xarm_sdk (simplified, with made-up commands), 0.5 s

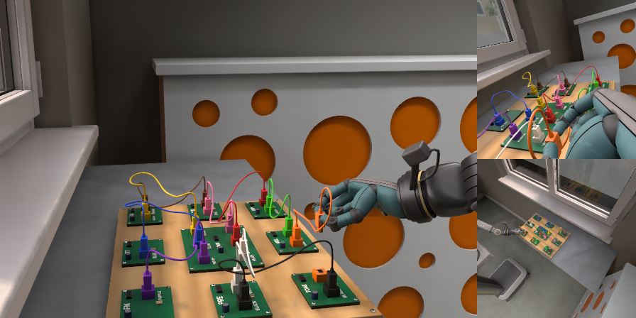R 514 -134 903, 87 -4 -49, 0 -100 8, 3, tips 14 27 90, 16 49 91, 5 38 53. Base. Camera 734 496 1133, -18 -96 -22, -98 18 -1
arm.set_servo_cartesian([514.4, -134.4, 903.0, 171.1, -60.2, 7.6])
arm.set_gripper_position(35)
arm.move_thumb(14.3, 27.4, 90.4)
arm.move_index(15.5, 49.0, 91.2)
arm.move_middle(5.4, 37.7, 53.0)
base.move(0.0, 0.0, 0.0)

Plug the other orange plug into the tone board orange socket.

arm.set_servo_cartesian([511.8, -127.6, 856.5, 173.5, -61.5, 4.4])
arm.set_gripper_position(0)
arm.move_thumb(15.0, 32.1, 88.4)
arm.move_index(16.2, 44.5, 89.2)
arm.move_middle(5.4, 37.7, 52.9)
base.move(0.0, 0.1, 0.0)
